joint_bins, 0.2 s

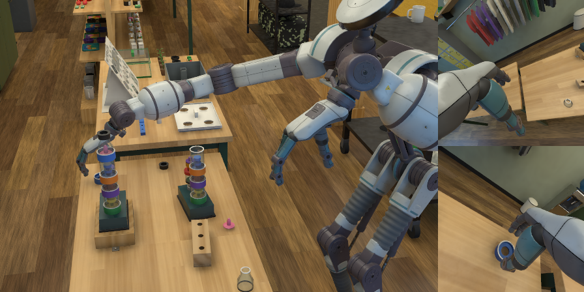R joints 87 48 -64 56 56 -49 29, 929 -558 56, -1 1 -100, 96 -29 -1, 77, tips 21 9 153, 34 106 154, 9 106 154. L joints 102 75 -44 110 77 -89 30, 662 458 503, 1 0 -100, -100 0 -1, 119, tips 22 14 152, 30 -130 154, 6 -130 154. Torso joints 449. Base. Camera 1311 1374 1123, -38 -81 -45, -90 43 -1

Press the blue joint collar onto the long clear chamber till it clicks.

128 128 128 128 128 128 128 164 128 128 128 128 128 128 128 128 128 128 128 128 128 128 128 128 255 128 128 128 128 128 128 128 128 128 128 128 128 128
